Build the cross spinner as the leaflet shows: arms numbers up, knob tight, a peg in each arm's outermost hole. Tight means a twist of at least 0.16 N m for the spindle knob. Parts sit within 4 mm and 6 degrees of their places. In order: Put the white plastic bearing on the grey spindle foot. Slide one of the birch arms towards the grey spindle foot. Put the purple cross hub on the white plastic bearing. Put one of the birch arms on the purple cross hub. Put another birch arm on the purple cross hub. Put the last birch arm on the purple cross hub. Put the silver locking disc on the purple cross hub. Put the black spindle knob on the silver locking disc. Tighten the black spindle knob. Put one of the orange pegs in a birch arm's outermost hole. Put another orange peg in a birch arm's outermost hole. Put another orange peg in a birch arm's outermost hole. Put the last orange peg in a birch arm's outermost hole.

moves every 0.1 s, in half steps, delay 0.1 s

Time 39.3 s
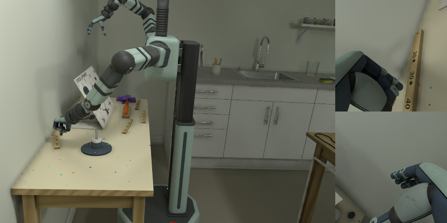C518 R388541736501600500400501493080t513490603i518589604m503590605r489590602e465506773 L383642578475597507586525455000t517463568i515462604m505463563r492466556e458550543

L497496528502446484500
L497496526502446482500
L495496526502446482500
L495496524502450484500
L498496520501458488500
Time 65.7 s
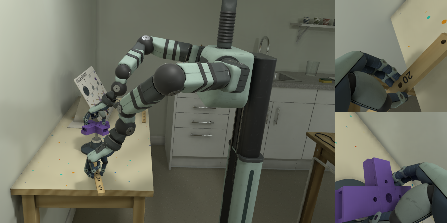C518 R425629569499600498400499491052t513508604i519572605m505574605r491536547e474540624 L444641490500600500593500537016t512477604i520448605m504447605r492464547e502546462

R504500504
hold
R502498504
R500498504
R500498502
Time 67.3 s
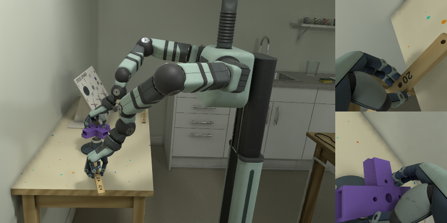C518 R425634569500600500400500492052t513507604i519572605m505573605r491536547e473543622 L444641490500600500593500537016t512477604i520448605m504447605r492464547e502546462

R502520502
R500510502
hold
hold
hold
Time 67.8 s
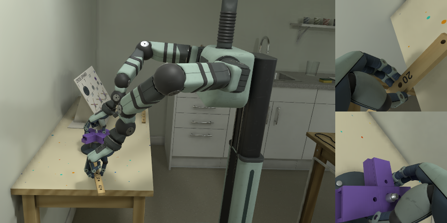C518 R425639569499600500400499492052t513507604i519572605m505573605r491536547e473546621 L444641490500600500593500537016t512477604i520448605m504447605r492464547e502546462

Rt501524496i501490499m499489498
Rt500508500i500497500m499496500
Rt500499500i500501500m500501500 Lt500479493
hold
Rt500501500i500502500m500501500
Rt500501500m500501500
Rt500499500i500504500m500504500
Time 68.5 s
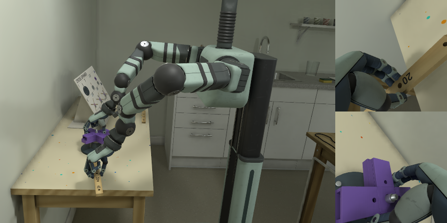C518 R425639569499600500400499492057t513504604i519573605m506574605r491536547e473546621 L444641490500600500593500537016t510477604i520449605m504447605r492464547e502546462

Rt500494500i500507500m499508500r500499502 Lt503479493m500510496
Rt499491500i501509500m499510500r500499504
Ri501505500m500506500r500499504
Rt499498500m500501500r500499505
Rt500502500i500499500m500498500r500499504
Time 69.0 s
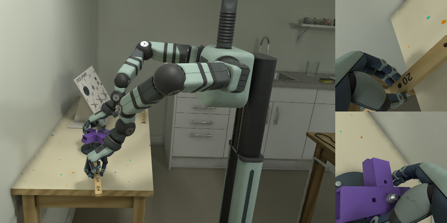C518 R425639569499600500400499492074t513496604i520582605m505584605r491535550e473546621 L444641490500600500593500537016t510477604i520449605m505447605r492464547e502546462

Ri500499500m500497500r500499504
Lt504479493
hold
hold
R504492502
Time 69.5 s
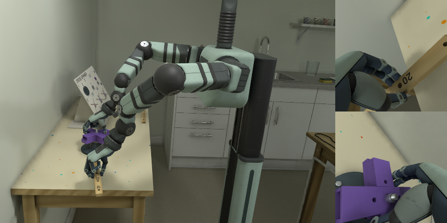C518 R425639569499600500400499492070t513498604i520581605m505581605r491534555e473546621 L444641490500600500593500537016t511477604i520449605m505447605r492464547e502546462

R504472502
R502452504e501478510
R500444514
R499448530
R493466564500500498500
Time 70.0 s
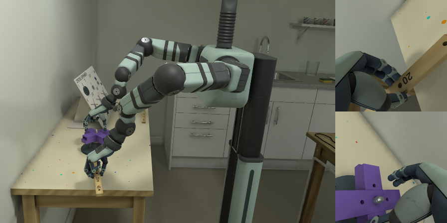C518 R425631570499600500400499492070t513498604i520581605m505581605r491534556e474541624 L444641490500600500593500537016t511477604i520449605m505447605r492464547e502545462

R487488595
R485498611
R488498605e525500579
R494498566e516508550 Lt504479493
Re504506515
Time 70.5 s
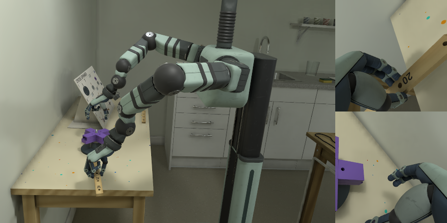C518 R421627594500600500400500492070t513498604i520581605m505581605r491534556e479537643 L444641491500600500593500537016t511477604i520449605m505447605r492464547e502546462

hold
hold
hold
hold
R504498549t500504500i500497500m500497500
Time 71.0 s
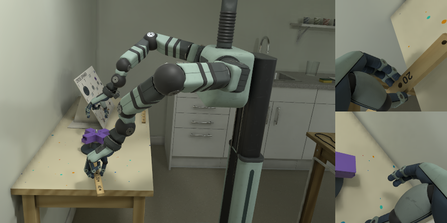C518 R421627597500600500400500492070t513498604i520581605m505581605r491534556e480537645 L444641490500600500593500537016t512477604i520448605m505447605r492464547e502545462

R509498594t500507500i500493500m500493500
R524498611t500510500i500490500m500490500
R540500605t500511500i500489500m500489500
R555500597t500511500i500490500m500489500
R564498590i500497500m500497500r500500499e577514583
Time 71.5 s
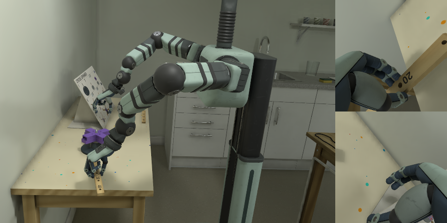C518 R424626616500600500400500492054t513506604i520572605m505573605r491534556e490536662 L444641491500600500593500537016t512477604i520448605m505447605r492464547e502545462

R571498587t500499500m500499500r501500500
R573500585t499500500i500498500m500498500r501500500
R573500585500500502500t500505499i500496499m500496499r500499500
R571502585t501518497i499490499m500491498r499500498
R566506588t500501500i500499500m500499500r499500500
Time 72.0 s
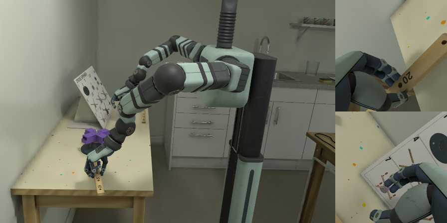C518 R443626643500600500400500492039t512513604i520565605m505565605r492534555e516543684 L444641491500600500593500537016t512477604i520448605m505447605r492464547e502546462

R562510590
R556516593
R549522596500502500500
R545526598m500501500
R541530599
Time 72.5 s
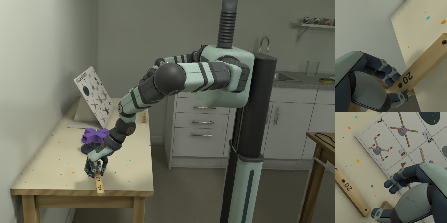C518 R459630668500600500400500493036t512515604i520563605m505563605r491534555e547562691 L444641491500600500593500537016t512477604i520448605m505447605r492464547e502546463

R537534599
R534536592
R526540569
R517542544
R508526519
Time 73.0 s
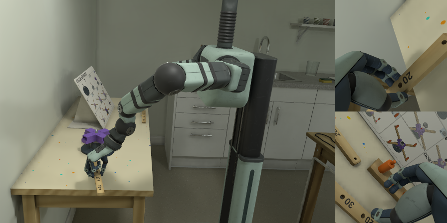C518 R469640693500600500400500493037t512515604i520564605m505564605r491534555e557566689 L444641491500600500593500537016t512477604i520448605m505447605r492464547e502546463

R504508504
hold
hold
hold
hold
R500496496
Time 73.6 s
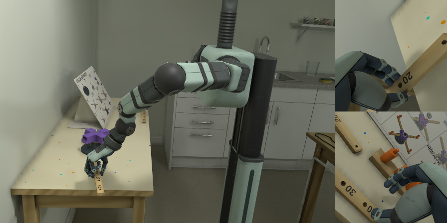C518 R470644696500600500400500493037t512515604i520564605m505564605r491534555e556567689 L444641491500600500593500537016t512477604i520448605m505447605r492464547e502546463

R501496494
hold
hold
hold
R510512503
R515528508498502500500
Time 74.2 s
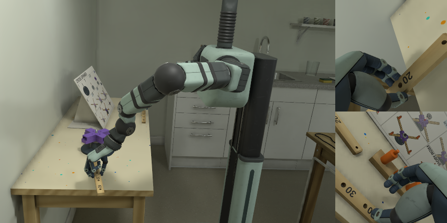C518 R470644696500600500400500493037t512515604i520564605m505564605r491534555e556567689 L444641491500600500593500537016t512477604i520448605m505447605r492464547e502546463

R511534507
R504534500500500502500
R502532498
R502526498
R502512498
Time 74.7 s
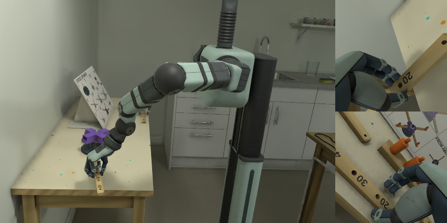C518 R472653697500600500400500493037t512515604i520564605m505564605r491534555e554568689 L444641491500600500593500537016t512477604i520448605m505447605r492464547e502546463

hold
hold
Rt501504500i500497500m500497500
Rt501507500i500493500m500493500
Rt501510500i500490500m500490500
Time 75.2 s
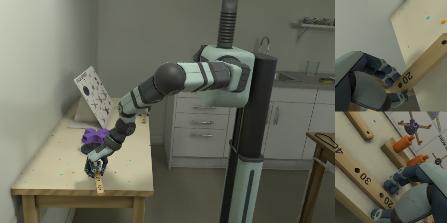C518 R472654697500600500400500493035t512514604i520562605m505563605r491534555e553568689 L444641491500600500593500537016t512477604i520448605m505447605r492464547e502546463

Rt500512500i500490500m500490500
Rt500510500i500495500m500495500
Rt500505500i500497500m500496500
Rt501511497i499495498m500496498r500500499
Rt502522492i498489496m500490495r500500498
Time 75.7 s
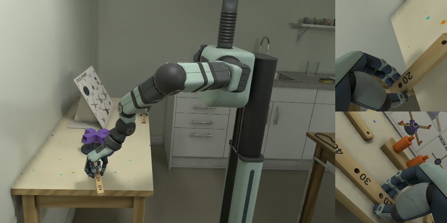C518 R472654697500600500400500493019t512521605i520553606m505553606r491534555e553568689 L444641491500600500593500537016t512477604i520448605m505447605r492464547e502546463

R502496500t503527489i498487495m499488494
R502486500r500500498
R502472498t503527488i498487495m499488494r500500498 L502498498
R502456496t503528488i498486495r500500498
R504460498t503527488r500500498
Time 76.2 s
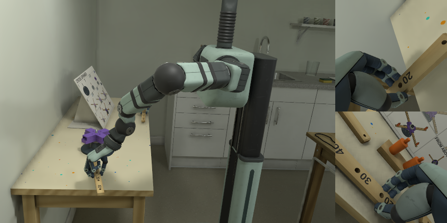C518 R471651697500600500400500493016t513524604i519553605m505552605r491534552e555567689 L444641491500600500593500537016t512477604i520448605m505447605r492464547e502546463

R504478498
Rt503525490i498486495r500500498
hold
Rt502524491i498487495m500489495r500501498
R502480496500498500500
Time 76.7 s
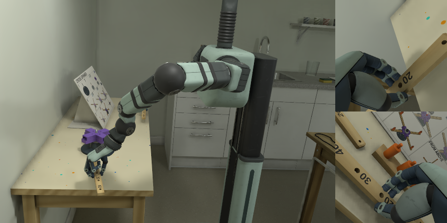C518 R472647697500600500400500494016t513524604i520553605m505552605r491534550e557566689 L444641491500600500593500537016t512477604i520448605m505447605r492464547e502546463

R503448492502492500500
R501428474502488500500t502524491r500501498
R498424445500484500500
R495436419500482498500
R493454403500480498500e492502501
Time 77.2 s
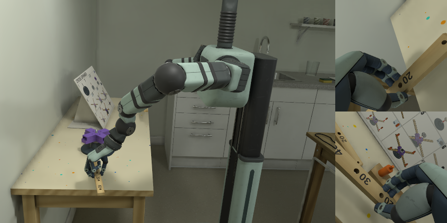C518 R471632689500600500401499484016t512523604i520552605m506552605r491536547e560564689 L444640491500600500593500537016t512477604i520448605m505447605r492464547e502546463

R492472394500482500500e484502502
R490484392500484500500
R490492390500484500500
R491494388500484500500
R493496388500486500500
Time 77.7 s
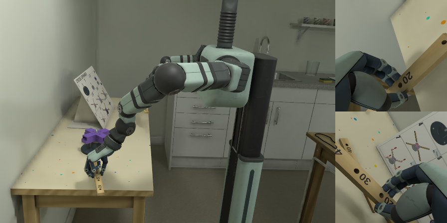C518 R468627660500600500405500468016t512523604i520552605m506552605r491536547e554562690 L444641491500600500593500537016t512477604i520448605m505447605r492464547e502546463

R492498390500486500500
R492498390500486500500
R491498388500484500500
R490498390498484502500
R490498390498486500500
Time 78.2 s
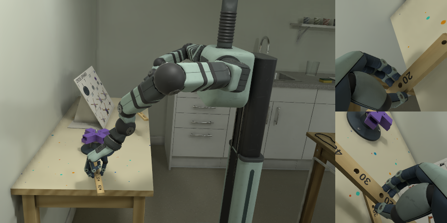C518 R464626629500600501411501455016t512523604i520552605m506552605r491536547e532551690 L444641491500600500593500537016t512477604i520448605m505447605r492464547e502546463

R492498390500486500500
R492498390500486500500
R492498390500486500500e390476421
R490498390500484502500
R492498390500484502500
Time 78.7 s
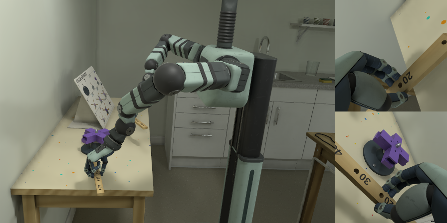C518 R462627602500600500417501445016t512523604i520552605m506552605r491536547e500540674 L444641491500600500593500537016t512477604i520448605m505447605r492464547e502546463

R490498392500486500500
R490498390500486500500
R490496390500486500500e447500401
R490498390500484500500
R490498392500486500500
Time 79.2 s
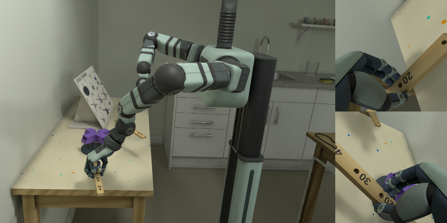C518 R458627569500600500426501433016t512523604i520552605m506552605r491536547e480537646 L444641490500600500593500537016t512477604i520448605m505447605r492464547e502546462

R490502394500486502500
R492512396500484502500
R493528421498486500500e486536430
R498548464498492500500e491550469
R500546496
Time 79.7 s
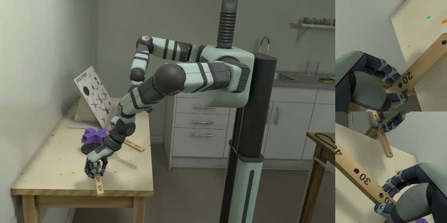C518 R456631543500600500436501423016t512523604i520552605m506552605r491536547e474540621 L444641490500600500593500537016t512477604i520448605m505447605r492464547e502545462

R501522506
hold
hold
hold
hold
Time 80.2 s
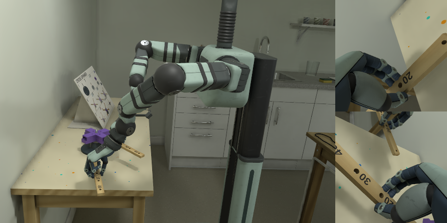C518 R456636543500600500436500423016t512523604i520552605m506552605r491536547e473545620 L444641490500600500593500537016t512477604i520448605m505447605r492464547e502545462

R502500504
R501500506
R501500506
R502498504
hold
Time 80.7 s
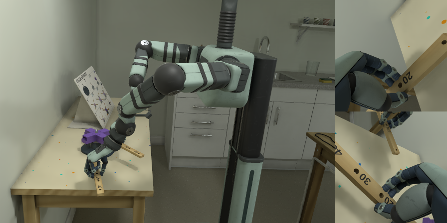C518 R456636544500600500436500423016t512523604i520552605m506552605r491536547e473545621 L444641490500600500593500537016t512477604i520448605m505447605r492464547e502545462

hold
R500498504496500498500
R498498504494502495500
R496498504494504495500
R496498504494504495500
R498502504t504524491i499489496r500501500
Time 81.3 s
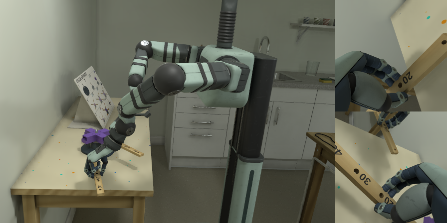C518 R455636544503600497435499424016t512523604i520552605m506552605r491536547e473546623 L444641490500600500593500537016t512477604i520448605m505447605r492464547e502545462

R500506504
R502508504
R502506502
R500502504t502523491m499490496
R495498506
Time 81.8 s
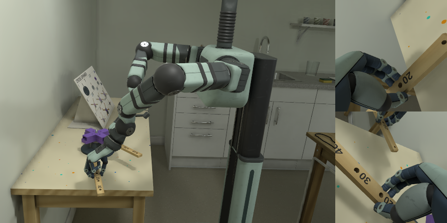C518 R454638545504600496434499425016t514523604i521552605m506552605r491536547e473547623 L444641490500600500593500537016t512477604i520448605m505447605r492464547e502545462

R493496509
R493496509
hold
R500498504
hold
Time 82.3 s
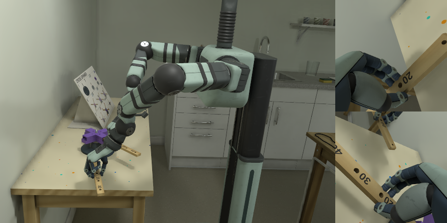C518 R452638546504600496434499425016t513524604i521552605m506553605r491536547e473547624 L444641490500600500593500537016t512477604i520448605m505447605r492464547e502545462

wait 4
R504498500
hold
hold
hold
R493500507
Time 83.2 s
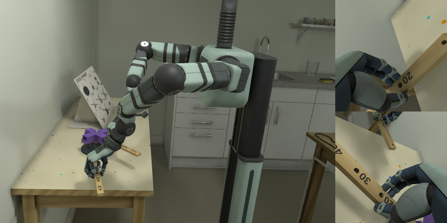C518 R453638546504600496434499425016t513524604i521552605m506553605r491536547e473547624 L444641490500600500593500537016t512477604i520448605m505447605r492464547e502545462

R484500514500498502500
R479500522
R477498526
R477498526
R480498520 Lt502478492m500510495
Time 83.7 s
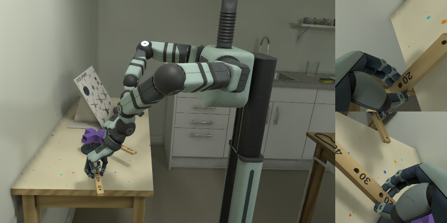C518 R447638550503600496435499424016t513524604i521552605m506553605r491536547e474547627 L444641490500600500593500537016t512477604i520448605m505447605r492464547e502545462

R484498516
R488498513
hold
R500500504
Lt503477491m500511495
hold
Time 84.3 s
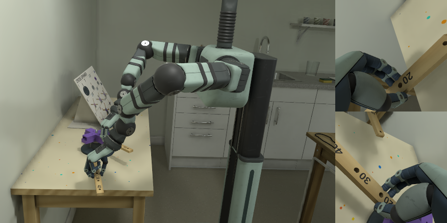C518 R444638553503600496435499424016t513524604i521553605m506553605r491536547e474547629 L444641490500600500593500537016t512477604i520449605m505447605r492464547e502545462

Rt502517495i498491497m499492497
Rt500506499i499497499m500497499
Rt500499500i500501500m500501500 Lt504475491i497512496
hold
Ri500501500m500501500
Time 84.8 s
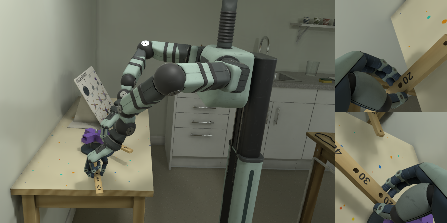C518 R444638553503600496435499424019t514522605i521553605m506553605r491536547e474547629 L444641490500600500593500537016t512477604i520448605m506447605r492464547e502545462

R502498502t500500499i500501500m500501500
Rt500497500i500503500m500503500
Rt499494500i500507500m500507500r500499502 Lt502477492
Rt499494500i500507500m500507500r500498505
Rt499496500i499505500r500498505
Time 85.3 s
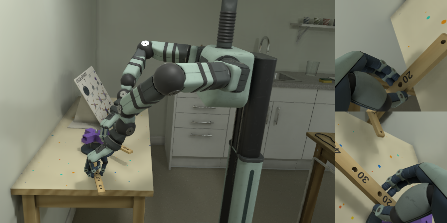C518 R443638554503600496435499424026t514519604i521557605m506557605r491536547e474547630 L444641490500600500593500537016t513477604i519448606m506447605r492464547e502545462

Rt499499500r500498505 Lt502478492i499511496
Rr500499504
hold
hold
Rr500500501
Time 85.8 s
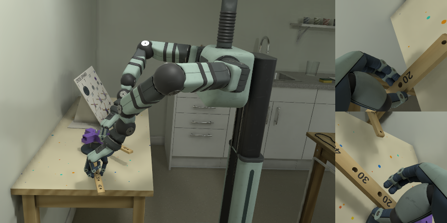C518 R444638553503600496435499424034t512516604i520562605m506562605r491534555e474546630 L444641490500600500593500537016t512477604i519448605m506447605r492464547e502545462

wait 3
R502494502
R504478502
R504460500
R502446500504502502500e502468498
R504436500509500507500e504458496
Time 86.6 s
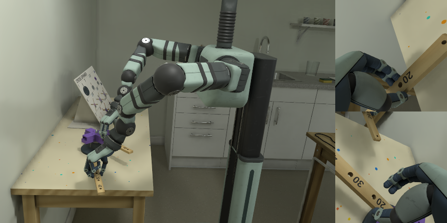C518 R444632553503600496435499424034t512516604i520562605m506562605r491533555e474543630 L444641490500600500593500537016t512477604i519448605m506447605r492464547e502545462

R504420502507500505500
R504408500
R502420502
R504442502
R502468502
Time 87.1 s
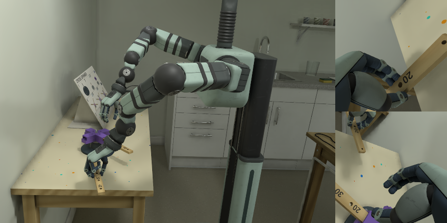C518 R444612553500600500435500424034t512516604i520562605m506562605r491533555e477529631 L444641490500600500593500537016t512477604i519448605m506447605r492464547e502545462

R502488502
hold
hold
hold
B506495500
B515487500
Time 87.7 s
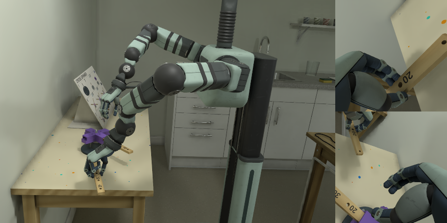C518 R444609553500600500435500424034t512516604i520562605m506562605r491533555e478526632 L444641490500600500593500537016t512477604i519448605m506447605r492464547e502545462

B526479499
B534472499
B541466499
B545463499
B546462499
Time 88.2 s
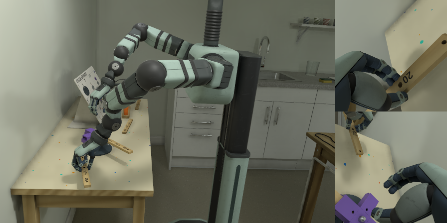C518 R427609565501600500434500425034t512516604i520562605m506562605r491533555e462527643 L427641502500600500593500537016t512477604i519448605m506447605r492464547e486546474

B543464499
B538468499
B531474499
B522482499
B511491499
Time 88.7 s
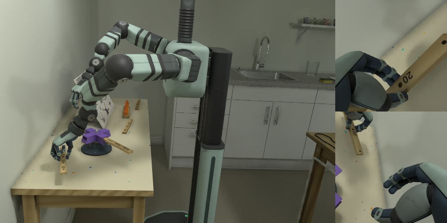C518 R404609582501600500434500425034t512516604i520562605m506562605r491533555e439526659 L403641519500600500593500536016t512477604i519448605m506447605r492464547e462545490

hold
hold
hold
hold
hold
